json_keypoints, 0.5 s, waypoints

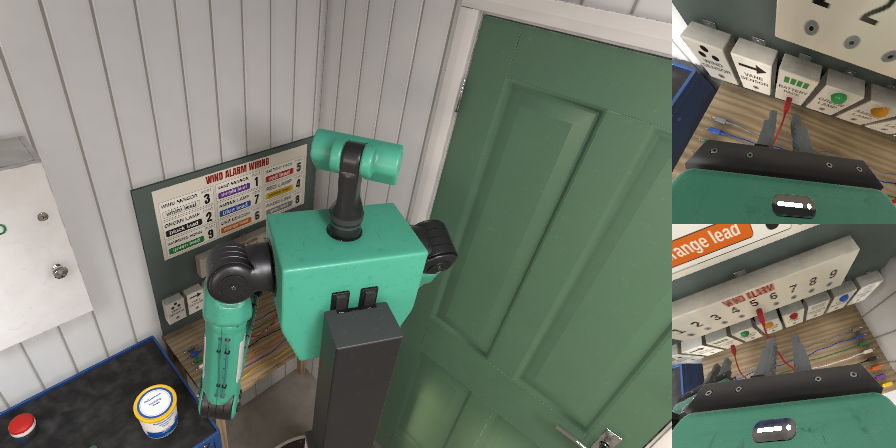R 540 86 316, 64 18 -75, 27 -96 0, 22. L 488 265 176, 58 39 -71, 57 -82 2, 22. Base. Camera -661 285 1342, 76 -28 -59, -28 -96 9
{"right": {"points": [463.8, 64.6, 406.3, 534.8, 105.9, 316.4, 545.9, 65.7, 316.4]}, "left": {"points": [418.5, 217.7, 261.9, 500.2, 248.0, 176.7, 476.3, 282.0, 176.1]}, "base": [0.0, 0.0, 0.000]}

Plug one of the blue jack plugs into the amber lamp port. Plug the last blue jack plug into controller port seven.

{"right": {"points": [456.6, 51.8, 404.6, 529.9, 87.9, 314.3, 538.6, 47.2, 314.7]}, "left": {"points": [412.4, 208.9, 269.3, 494.0, 245.5, 186.6, 467.9, 277.9, 185.7]}, "base": [0.2, 0.1, 0.000]}
